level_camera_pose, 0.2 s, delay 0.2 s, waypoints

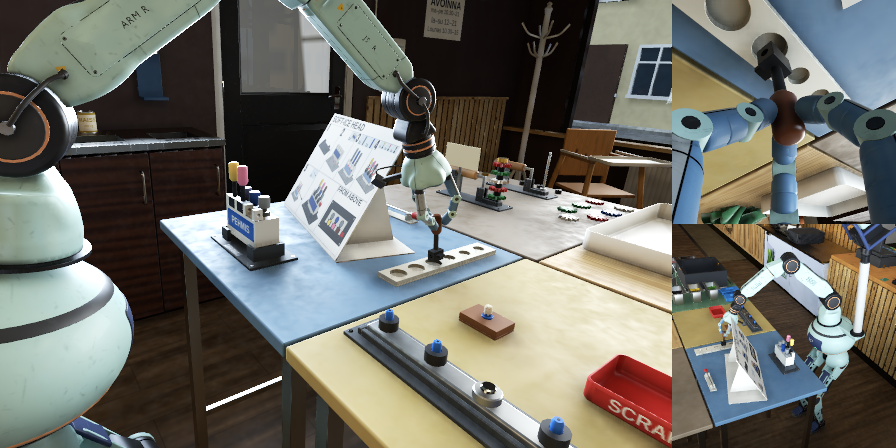R 213 274 829, 34 93 14, 50 -31 81, 15, tips 0 -14 145, 14 9 146, -14 8 146. Base. Camera 378, 1 33 94, 100 -4 0
R553568457534593514550469581015t500500500i500500500m500500500 B500500500

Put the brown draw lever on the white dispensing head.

R553565457534593514551469580032t500529479i461477463m538478464 B499500500
